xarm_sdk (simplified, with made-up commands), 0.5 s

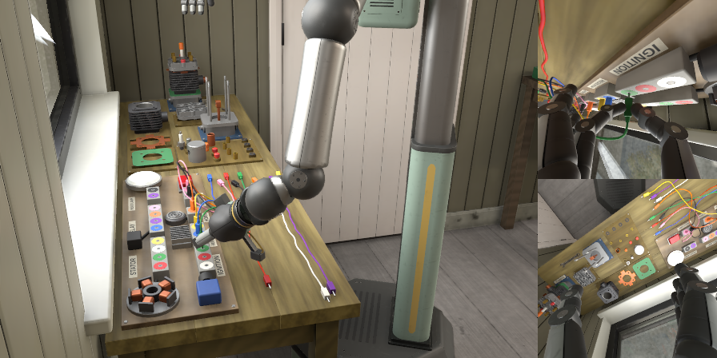R 546 39 454, 0 0 -100, 0 100 0, 126, tips 0 -75 145, 23 74 147, 0 74 147, -23 74 147. L 350 624 67, 67 -36 -65, 44 90 -5, 5, tips 0 14 144, 23 -77 146, 0 -9 146, -23 -78 145. Base. Camera -32 1587 686, 22 -88 -43, -97 -24 -1
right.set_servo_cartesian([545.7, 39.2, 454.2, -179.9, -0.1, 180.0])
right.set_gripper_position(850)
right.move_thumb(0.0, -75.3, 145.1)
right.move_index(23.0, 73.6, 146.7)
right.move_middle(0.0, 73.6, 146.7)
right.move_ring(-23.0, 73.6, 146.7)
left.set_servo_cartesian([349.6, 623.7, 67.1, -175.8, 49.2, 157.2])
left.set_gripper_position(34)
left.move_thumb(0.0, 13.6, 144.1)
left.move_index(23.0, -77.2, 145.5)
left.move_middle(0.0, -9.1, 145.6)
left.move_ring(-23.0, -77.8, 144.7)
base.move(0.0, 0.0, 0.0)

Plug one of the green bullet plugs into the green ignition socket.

right.set_servo_cartesian([546.1, 39.6, 454.4, -179.9, -0.1, 180.0])
left.set_servo_cartesian([349.9, 622.6, 59.0, -175.5, 49.0, 157.4])
left.set_gripper_position(0)
left.move_thumb(0.0, -10.1, 131.2)
left.move_index(23.0, -77.1, 145.6)
left.move_middle(0.0, 27.8, 120.7)
left.move_ring(-23.0, -78.0, 144.6)
